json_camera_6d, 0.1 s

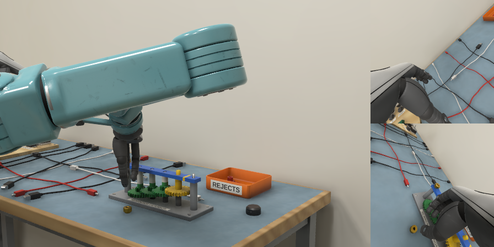R -124 115 1065, 0 98 18, 12 -18 98, 28, tips 15 25 124, 23 68 125, 6 69 125. L -448 -55 1298, 1 98 17, -62 14 -77, 96, tips 15 12 123, 21 -106 124, 4 -106 125. Base. Camera 375, -1 -98 -17
{"right": {"position": [-0.124, 0.115, 1.065], "rotation": [-0.993, -0.023, 0.118, 0.120, -0.177, 0.977], "gripper": 0.028, "thumb": [0.015, 0.025, 0.124], "index": [0.023, 0.068, 0.125], "middle": [0.006, 0.069, 0.125]}, "left": {"position": [-0.448, -0.055, 1.298], "rotation": [0.784, 0.103, -0.613, -0.621, 0.139, -0.771], "gripper": 0.096, "thumb": [0.015, 0.012, 0.123], "index": [0.021, -0.106, 0.124], "middle": [0.004, -0.106, 0.125]}, "base": [0.000, 0.000, 0.000]}

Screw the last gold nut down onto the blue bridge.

{"right": {"position": [-0.123, 0.130, 1.061], "rotation": [-0.987, 0.025, -0.159, -0.161, -0.169, 0.972], "gripper": 0.028, "thumb": [0.015, 0.025, 0.124], "index": [0.024, 0.067, 0.126], "middle": [0.006, 0.069, 0.125]}, "left": {"position": [-0.448, -0.055, 1.298], "rotation": [0.784, 0.103, -0.613, -0.621, 0.139, -0.771], "gripper": 0.096, "thumb": [0.015, 0.012, 0.123], "index": [0.021, -0.106, 0.124], "middle": [0.004, -0.106, 0.125]}, "base": [0.000, 0.000, 0.000]}
